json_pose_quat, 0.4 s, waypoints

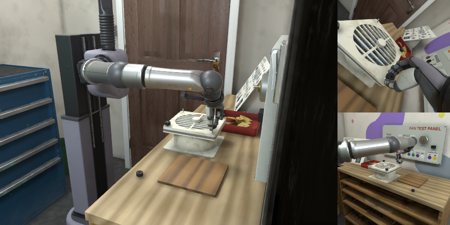R 595 -191 120, 0 0 -100, 5 100 0, 15, tips 13 24 104, 20 52 105, 4 51 105, -9 36 47. Base. Camera 777 -1035 463, -36 87 -33, 92 38 0
{"arm": {"position": [0.595, -0.191, 0.120], "rotation": [0.001, -0.023, -1.000, 0.001], "gripper": 0.015, "thumb": [0.013, 0.024, 0.104], "index": [0.020, 0.052, 0.105], "middle": [0.004, 0.051, 0.105], "ring": [-0.009, 0.036, 0.047]}, "base": [0.000, 0.000, 0.000]}

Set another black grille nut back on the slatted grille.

{"arm": {"position": [0.594, -0.191, 0.118], "gripper": 0.000, "thumb": [0.012, 0.037, 0.101], "index": [0.019, 0.047, 0.103], "middle": [0.004, 0.044, 0.101]}}
